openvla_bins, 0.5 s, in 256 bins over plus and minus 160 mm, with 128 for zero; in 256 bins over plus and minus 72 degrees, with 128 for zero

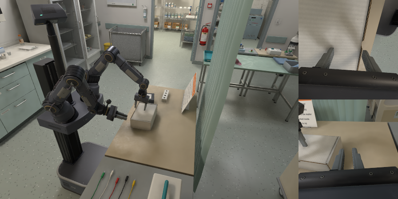R -166 124 1243, 92 34 21, -1 54 -84, 18. L -74 66 1453, -16 81 56, -96 -27 10, 68. Base. Camera 1771, 3 -84 -55

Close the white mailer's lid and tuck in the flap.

127 128 125 128 128 128 42 129 124 125 128 128 128 158 128 128 128
